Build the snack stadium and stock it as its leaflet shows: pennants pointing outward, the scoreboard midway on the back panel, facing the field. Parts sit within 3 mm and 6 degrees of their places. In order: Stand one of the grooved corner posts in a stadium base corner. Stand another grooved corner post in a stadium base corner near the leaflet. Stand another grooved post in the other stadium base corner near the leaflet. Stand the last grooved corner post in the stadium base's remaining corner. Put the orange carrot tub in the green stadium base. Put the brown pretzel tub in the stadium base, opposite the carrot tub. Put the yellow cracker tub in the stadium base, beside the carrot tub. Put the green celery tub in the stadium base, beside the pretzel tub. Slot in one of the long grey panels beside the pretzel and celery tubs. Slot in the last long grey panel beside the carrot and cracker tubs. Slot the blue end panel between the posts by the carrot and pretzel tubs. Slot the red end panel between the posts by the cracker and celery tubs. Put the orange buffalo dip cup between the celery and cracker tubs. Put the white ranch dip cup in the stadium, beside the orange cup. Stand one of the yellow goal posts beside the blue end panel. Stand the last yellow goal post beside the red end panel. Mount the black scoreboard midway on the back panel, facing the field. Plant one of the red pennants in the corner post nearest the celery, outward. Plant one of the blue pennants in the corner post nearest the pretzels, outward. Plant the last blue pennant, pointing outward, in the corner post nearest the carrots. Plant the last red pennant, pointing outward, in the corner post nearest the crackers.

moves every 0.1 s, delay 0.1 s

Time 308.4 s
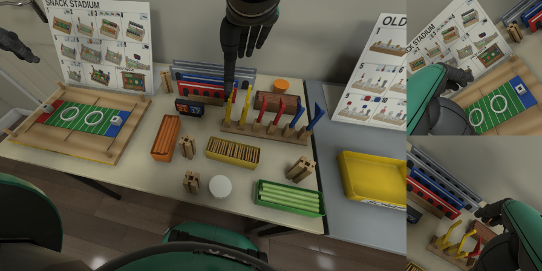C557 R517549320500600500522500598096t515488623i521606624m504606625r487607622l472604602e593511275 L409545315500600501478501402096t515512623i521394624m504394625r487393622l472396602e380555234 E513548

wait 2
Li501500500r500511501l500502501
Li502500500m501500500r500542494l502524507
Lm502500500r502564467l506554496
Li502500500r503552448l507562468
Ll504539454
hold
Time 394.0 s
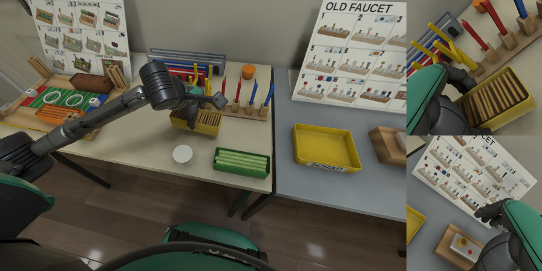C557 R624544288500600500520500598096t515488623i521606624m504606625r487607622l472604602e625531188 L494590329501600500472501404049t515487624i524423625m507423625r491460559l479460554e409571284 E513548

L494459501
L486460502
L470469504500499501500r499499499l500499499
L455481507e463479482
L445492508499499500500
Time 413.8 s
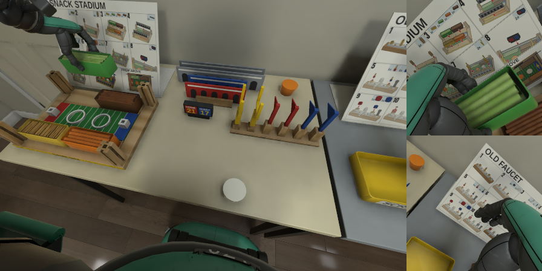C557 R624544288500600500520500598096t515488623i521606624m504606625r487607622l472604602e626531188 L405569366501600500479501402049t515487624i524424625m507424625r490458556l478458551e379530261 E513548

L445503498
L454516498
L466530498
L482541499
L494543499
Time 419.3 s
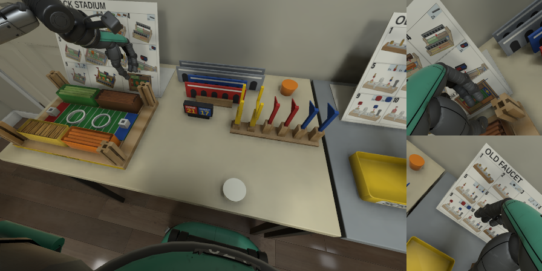C557 R624544288500600500520500598096t515488623i521606624m504606625r487607622l472604602e626531188 L446574359502600500480500402022t516472624i524435626m506435625r490460566l479461559e383533270 E513548

L551501524
L551500525
L551500525
L551500525
L551500526
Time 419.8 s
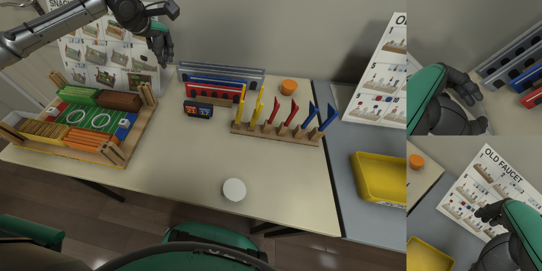C557 R624544288500600500520500598096t515488623i521606624m504606625r487607622l472604602e626531188 L473574372502600500480500402022t516472624i524435625m506434625r490460566l479461559e400538292 E513548

L550500526e546500529
L550499526e549497526
L550499525e551497522
L551500525e555497518
L549503525e556497514
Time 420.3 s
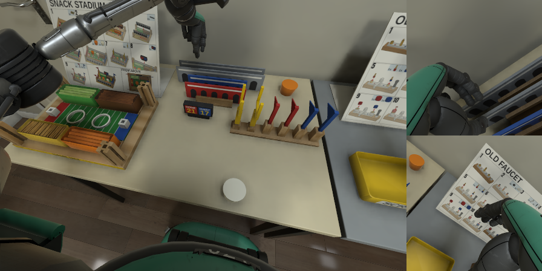C557 R624544288500600500520500598096t515488623i521606624m504606625r487607622l472604602e626531188 L501574387502600499480500402022t516472624i524435625m506434625r490460566l479461559e431539308 E513548

L543513522
L535524518
L521529511
L508527505
L500518502
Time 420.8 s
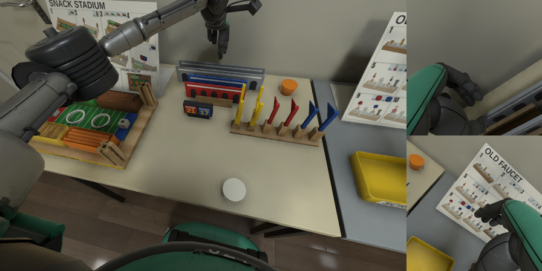C557 R624544288500600500520500598096t515488623i521606624m504606625r487607622l472604602e625531188 L516585394501600500480500402022t516472624i524435625m506434625r490460566l479461559e450541310 E513548

hold
hold
hold
hold
L499500500
hold
